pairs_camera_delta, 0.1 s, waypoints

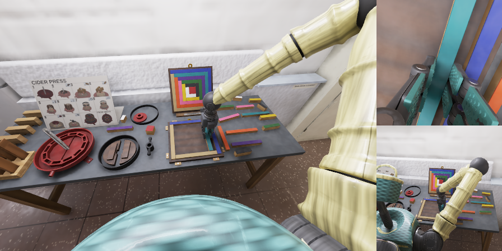R 109 47 779, 0 68 73, 99 -9 9, 21. Base. Camera 1347, 0 -68 -73

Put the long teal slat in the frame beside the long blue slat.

position x=+1 y=+1 z=+2 grip=+10 | base forward=+0 left=+0 turn_left=+0.0
